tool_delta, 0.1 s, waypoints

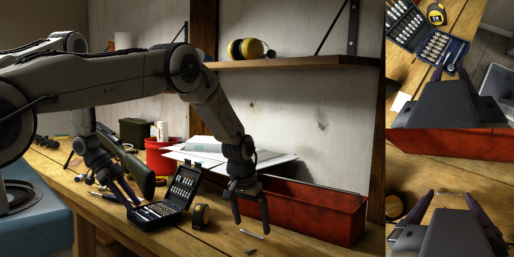R 166 392 851, 22 95 24, 75 0 -66, 80. L -179 378 954, 64 73 -23, -34 1 -94, 35. Camera 426, 0 15 99, 100 -1 0

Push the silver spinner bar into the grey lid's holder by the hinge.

R502492502500500500460 L492503508499498500500
